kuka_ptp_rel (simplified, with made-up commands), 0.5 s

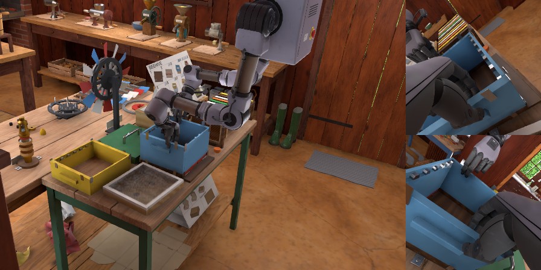R joints 18 -6 68 40 -86 -92, 464 -86 161, 0 15 -99, 0 99 15, 23, tips 15 28 124, 22 66 126, 5 66 126, -11 40 63, -27 39 56. L joints 1 -3 93 35 -92 -88, 373 149 162, 0 -1 -100, 0 100 -1, 23, tips 14 -28 124, 22 -66 125, 5 -65 126, -11 -41 62, -27 -38 57. Torso joints 788. Base. Camera -372 1398 962, 38 -80 -46, -88 -47 8

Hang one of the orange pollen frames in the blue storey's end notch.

R: PTP_REL {A1 -4.74, A2 5.83, A3 13.89, A4 4.43, A5 -7.97, A6 5.05}
R: GRIP(21.0)
R: SET_thumb({thumb_x -0.1, thumb_y 1.5, thumb_z 0.0})
R: SET_index({index_x 0.4, index_y -1.5, index_z 0.0})
R: SET_middle({middle_x 0.0, middle_y -1.0, middle_z -1.0})
R: SET_ring({ring_x 0.2, ring_y -0.6, ring_z 1.4})
R: SET_little({little_x 0.2, little_y -0.6, little_z 1.4})
L: PTP_REL {A1 -1.99, A2 3.99, A3 15.20, A4 4.42, A5 -4.92, A6 14.76}
L: GRIP(23.1)
L: SET_ring({ring_x 0.1, ring_y 0.2, ring_z 1.0})
L: SET_little({little_x -0.5, little_y -0.2, little_z 1.2})
